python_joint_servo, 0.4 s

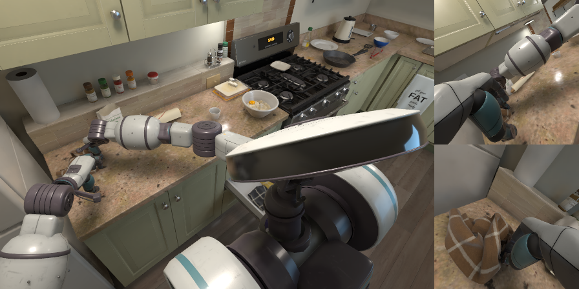R joints 95 -6 -82 42 47 -59 48, 938 217 934, 0 0 -100, 99 15 0, 0, tips 22 51 153, 31 61 154, 10 59 154. L joints 40 57 -10 127 59 -59 11, 654 265 1109, 34 -18 -92, -80 45 -38, 62, tips 21 -17 153, 30 -99 155, 6 -99 155. Torso joints 503. Base. Camera 6 254 1796, 54 -46 -71, -62 -79 4
right.servo_j([1.665, -0.107, -1.430, 0.739, 0.819, -1.021, 0.835])
right.gripper.move(0.000)
right.move_thumb(0.022, 0.051, 0.153)
right.move_index(0.031, 0.061, 0.154)
right.move_middle(0.010, 0.059, 0.154)
left.servo_j([0.693, 0.990, -0.170, 2.210, 1.033, -1.037, 0.199])
left.gripper.move(0.062)
left.move_thumb(0.021, -0.017, 0.153)
left.move_index(0.030, -0.099, 0.155)
left.move_middle(0.006, -0.099, 0.155)
torso.move(0.503)
base.move(0.000, 0.000, 0.000)

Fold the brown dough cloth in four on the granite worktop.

right.servo_j([1.660, -0.109, -1.432, 0.734, 0.815, -1.016, 0.836])
right.move_thumb(0.026, 0.086, 0.137)
right.move_index(0.028, 0.038, 0.143)
right.move_middle(0.007, 0.048, 0.148)
left.servo_j([0.696, 0.989, -0.172, 2.207, 1.033, -1.038, 0.198])
left.move_thumb(0.021, -0.016, 0.153)
left.move_index(0.030, -0.100, 0.155)
